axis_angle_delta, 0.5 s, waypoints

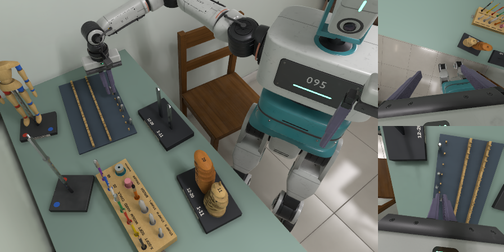R 231 -687 68, 0 0 -100, 83 -56 0, 10. L 349 129 417, 0 0 -100, 0 -100 0, 128. Base. Camera 761 -12 884, -52 -31 -80, -51 86 0

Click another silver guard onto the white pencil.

right position: 12.5 11.2 7.9; rotation: 0.39 0.06 -0.92 11.2; gripper: 0.0
left position: 0.0 0.0 0.0
base: 0.0 0.0 0.0
